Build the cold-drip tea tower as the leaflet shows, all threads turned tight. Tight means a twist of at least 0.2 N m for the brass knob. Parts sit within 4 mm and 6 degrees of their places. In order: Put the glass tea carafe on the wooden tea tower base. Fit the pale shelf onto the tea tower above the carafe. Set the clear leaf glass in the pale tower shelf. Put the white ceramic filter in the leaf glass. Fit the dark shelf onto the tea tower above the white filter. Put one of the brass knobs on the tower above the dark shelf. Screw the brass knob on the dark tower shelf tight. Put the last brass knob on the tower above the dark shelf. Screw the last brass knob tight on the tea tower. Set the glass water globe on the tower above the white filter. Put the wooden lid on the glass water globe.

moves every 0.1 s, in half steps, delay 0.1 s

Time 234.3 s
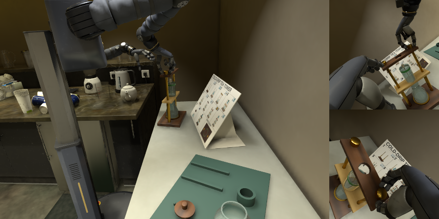C522 R498551517500600500594500534028t514525624i524569625m506568625r490540562l478539556e514469446 L464548575539583460425554539096t515512623i521394624m504394625r487393622l472396602e355541587

Rt502519494i499492497m500493496r500500498l501501499
Rt503530487i498486494m499488493r500500497l501501497
Rt504532486i498483494m499487494
Rt504532486i497482494m499486494r500500497l501500498
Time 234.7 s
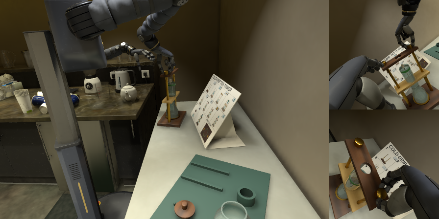C522 R498550516500600500593500538018t515530624i524565625m506563624r490540563l479539558e514469445 L464548575539583460425554539096t515512623i521394624m504394625r487393622l472396602e355541587

R503506500m500486494l500500498
R501510502i497481494r500500497l500500498
R501510502500506500500r500501497l500500498
R501510502501512502500
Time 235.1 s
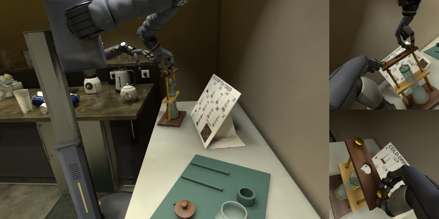C522 R498551516500600500593500537017t515531624i524564625m505561624r490540560l479540555e514469445 L464548575539583460425554539096t515512623i521394624m504394625r487393622l472396602e355541587

R501510502500520503500r500501497l501501498
R501510502498526501500
R500510500498526501500t506533485i497483494m500488495r500501498l500501498
R502510499498524501500
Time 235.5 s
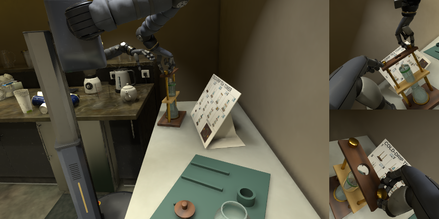C522 R498551517500600500597500525017t512531624i525563625m506562624r490542557l479540552e514471448 L464548575539583460425554539096t515512623i521394624m504394625r487393622l472396602e355541587

R502510499500522503500e496504518
R502510499501522502500
R502510499500518500500t511531486m499486494r500501499l500501500
R502510499498516501500
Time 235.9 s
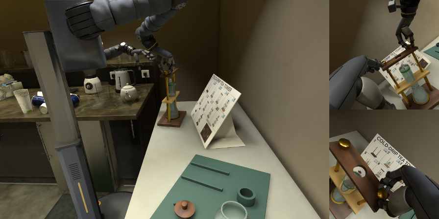C522 R498551517501600501600499509016t510532623i526562625m506562624r490542556l478541551e513472452 L464548575539583460425554539096t515512623i521394624m504394625r487393622l472396602e355541587

hold
R503508498t513530487i495484494m500487495
hold
hold
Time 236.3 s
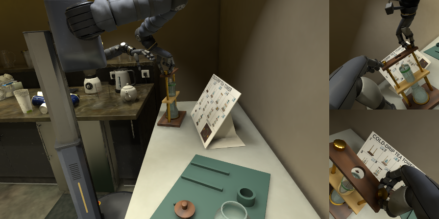C522 R498551517501600501600499503016t510532623i525562625m505562624r490543556l478542551e512472454 L464548575539583460425554539096t515512623i521394624m504394625r487393622l472396602e355541587

hold
R502508499
Rt513531486m500489495
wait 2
R502508499498508501500
R502508499498514501500
